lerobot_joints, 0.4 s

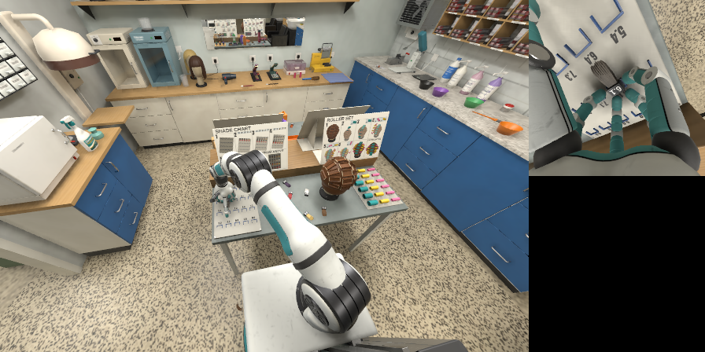R joints -25 65 70 0 45 27, 646 280 29, -1 0 -100, 100 -2 -1, 93, tips 0 -119 127, 25 -8 146, 13 18 147, -13 18 147, -26 -8 147. Torso joints 762. Base. Head -11 48. Camera 21 174 906, 65 -13 -75, -19 -98 0
{"j1.pos": -25.5, "j2.pos": 65.1, "j3.pos": 70.2, "j4.pos": 0.0, "j5.pos": 44.9, "j6.pos": 26.5, "grip.pos": 59, "thumb_x.pos": 0.0, "thumb_y.pos": -118.5, "thumb_z.pos": 127.2, "index_x.pos": 25.2, "index_y.pos": -7.9, "index_z.pos": 146.1, "middle_x.pos": 12.9, "middle_y.pos": 18.3, "middle_z.pos": 146.7, "ring_x.pos": -13.1, "ring_y.pos": 18.0, "ring_z.pos": 146.8, "little_x.pos": -25.8, "little_y.pos": -8.0, "little_z.pos": 146.8, "t1.pos": 761.8, "forward.pos": 0.0, "left.pos": 0.0, "turn_left.pos": 0.0, "pan.pos": -10.8, "tilt.pos": 48.2}

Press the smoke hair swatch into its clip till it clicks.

{"j1.pos": -25.4, "j2.pos": 61.3, "j3.pos": 74.6, "j4.pos": 0.0, "j5.pos": 44.3, "j6.pos": 26.4, "grip.pos": 59, "thumb_x.pos": 0.0, "thumb_y.pos": -118.6, "thumb_z.pos": 127.4, "index_x.pos": 24.6, "index_y.pos": -7.7, "index_z.pos": 145.7, "middle_x.pos": 13.0, "middle_y.pos": 17.9, "middle_z.pos": 146.4, "ring_x.pos": -13.0, "ring_y.pos": 18.0, "ring_z.pos": 146.9, "little_x.pos": -25.7, "little_y.pos": -7.9, "little_z.pos": 146.5, "t1.pos": 761.8, "forward.pos": 0.1, "left.pos": -0.1, "turn_left.pos": 0.0, "pan.pos": -10.8, "tilt.pos": 48.2}
